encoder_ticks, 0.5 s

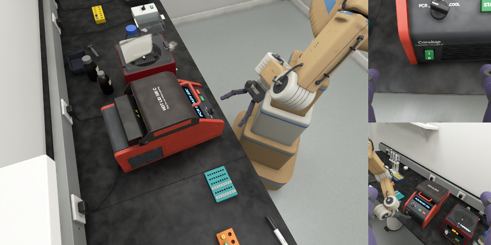R joints 127 75 -92 144 -16 17 -160, 260 -89 685, 19 96 -19, 97 -15 20, 126, tips 0 -74 146, 0 74 147. L joints 17 37 -75 103 -67 -107 -81, 252 362 106, 51 56 -66, 74 -67 1, 126, tips 0 73 147, 0 -73 147. Torso joints 753. Camera 202 936 878, 23 -48 -85, -91 -42 -1
3493,2896,1006,3688,1870,2246,225,126,0,-74,146,0,74,147,2241,2470,1195,3220,1285,825,1125,126,0,73,147,0,-73,147,753

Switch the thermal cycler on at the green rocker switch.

3493,2894,1005,3686,1869,2245,225,126,0,-74,146,0,74,147,2169,2513,1303,3346,1324,808,1001,126,0,75,146,0,-74,147,753
